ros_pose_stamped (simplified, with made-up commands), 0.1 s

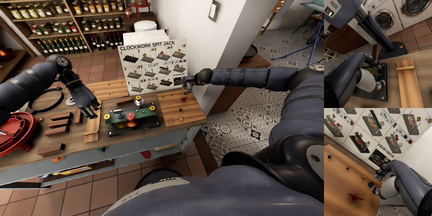R 574 -323 872, 4 0 -100, 100 -4 4, 21, tips 15 29 124, 24 65 125, 7 65 125, -10 40 66, -21 39 60. L 495 219 953, 0 -1 -100, 93 37 -1, 34, tips 15 -22 124, 23 -71 126, 6 -71 125, -10 -40 66, -22 -40 59. Base. Camera 120 -21 1403, 55 -16 -82, -28 -96 0
right_pose: {position: {x: 0.5744, y: -0.3226, z: 0.8725}, orientation: {x: 0.722, y: 0.691, z: 0.013, w: 0.012}}
right_gripper: {position: 0.0212}
right_thumb: {thumb_x: 0.0148, thumb_y: 0.0288, thumb_z: 0.1242}
right_index: {index_x: 0.0238, index_y: 0.0650, index_z: 0.1249}
right_middle: {middle_x: 0.0069, middle_y: 0.0651, middle_z: 0.1247}
right_ring: {ring_x: -0.0097, ring_y: 0.0402, ring_z: 0.0656}
right_little: {little_x: -0.0214, little_y: 0.0388, little_z: 0.0595}
left_pose: {position: {x: 0.4946, y: 0.2188, z: 0.9527}, orientation: {x: 0.563, y: 0.827, z: -0.004, w: 0.000}}
left_gripper: {position: 0.0340}
left_thumb: {thumb_x: 0.0153, thumb_y: -0.0221, thumb_z: 0.1241}
left_index: {index_x: 0.0232, index_y: -0.0710, index_z: 0.1256}
left_middle: {middle_x: 0.0064, middle_y: -0.0712, middle_z: 0.1250}
left_ring: {ring_x: -0.0100, ring_y: -0.0402, ring_z: 0.0660}
left_little: {little_x: -0.0216, little_y: -0.0396, little_z: 0.0590}
base: {forward: 0.0000, left: 0.0000, turn_left: 0.000}

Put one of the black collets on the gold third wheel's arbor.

right_pose: {position: {x: 0.5757, y: -0.3221, z: 0.8648}, orientation: {x: 0.725, y: 0.688, z: 0.009, w: 0.014}}
right_gripper: {position: 0.0213}
right_thumb: {thumb_x: 0.0147, thumb_y: 0.0287, thumb_z: 0.1242}
right_index: {index_x: 0.0237, index_y: 0.0650, index_z: 0.1249}
right_ring: {ring_x: -0.0098, ring_y: 0.0403, ring_z: 0.0652}
right_little: {little_x: -0.0208, little_y: 0.0389, little_z: 0.0590}
left_pose: {position: {x: 0.4947, y: 0.2188, z: 0.9526}, orientation: {x: 0.563, y: 0.827, z: -0.004, w: 0.000}}
left_gripper: {position: 0.0341}
left_thumb: {thumb_x: 0.0152, thumb_y: -0.0221, thumb_z: 0.1241}
left_index: {index_x: 0.0231, index_y: -0.0716, index_z: 0.1257}
left_middle: {middle_x: 0.0064, middle_y: -0.0711, middle_z: 0.1251}
left_ring: {ring_x: -0.0100, ring_y: -0.0402, ring_z: 0.0656}
left_little: {little_x: -0.0210, little_y: -0.0396, little_z: 0.0585}
